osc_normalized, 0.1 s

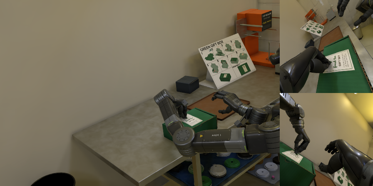R 494 20 158, 90 -2 -44, 44 6 90, 55, tips 15 11 124, 21 81 125, 4 82 125, -12 82 122, -27 84 110. L 633 126 94, 7 -21 -97, -29 93 -22, 0, tips 12 -46 123, 21 -48 125, 4 -50 125, -12 -47 122, -28 -49 109. Base. Camera -552 1175 914, 77 -52 -38, -60 -79 -14

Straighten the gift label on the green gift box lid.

[0.000, 0.000, 0.000, 0.000, 0.000, 0.000, -0.15, 0.000, 0.000, 0.000, 0.000, 0.000, 0.000, 0.000, 0.000, 0.000, 0.000, 0.000, 0.000, 0.000, 0.000, 0.000, -0.017, -0.001, 0.003, 0.003, -0.004, -0.007, 1.00, 0.000, 0.000, 0.000, 0.000, 0.000, 0.000, 0.000, 0.000, 0.000, 0.000, 0.000, 0.000, 0.000, 0.000, 0.000, 0.000, 0.000, 0.000]
